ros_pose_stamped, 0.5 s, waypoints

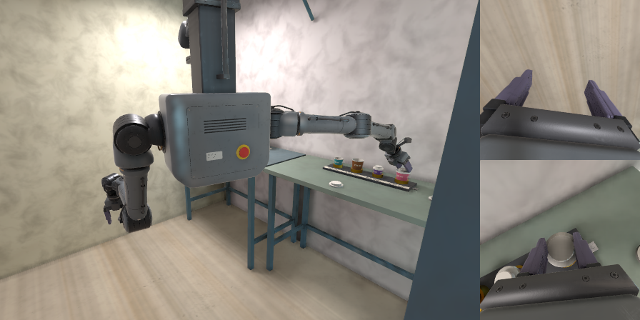R -41 -1036 897, -7 -72 -69, -99 10 0, 46. L 500 327 675, 7 -6 -100, -19 -98 5, 94. Base. Camera -745 277 1299, 86 -43 -28, -45 -89 -1
right_pose: {position: {x: -0.0413, y: -1.0358, z: 0.8968}, orientation: {x: 0.616, y: -0.683, z: 0.264, w: 0.290}}
right_gripper: {position: 0.0461}
left_pose: {position: {x: 0.4998, y: 0.3272, z: 0.6750}, orientation: {x: 0.995, y: -0.094, z: 0.038, w: 0.027}}
left_gripper: {position: 0.0940}
base: {forward: 0.0000, left: 0.0000, turn_left: 0.000}

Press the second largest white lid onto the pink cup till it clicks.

right_pose: {position: {x: -0.0417, y: -1.0323, z: 0.8870}, orientation: {x: 0.621, y: -0.685, z: 0.256, w: 0.281}}
right_gripper: {position: 0.0421}
left_pose: {position: {x: 0.5004, y: 0.3320, z: 0.6765}, orientation: {x: 0.995, y: -0.094, z: 0.038, w: 0.025}}
base: {forward: 0.0003, left: -0.0001, turn_left: 0.000}
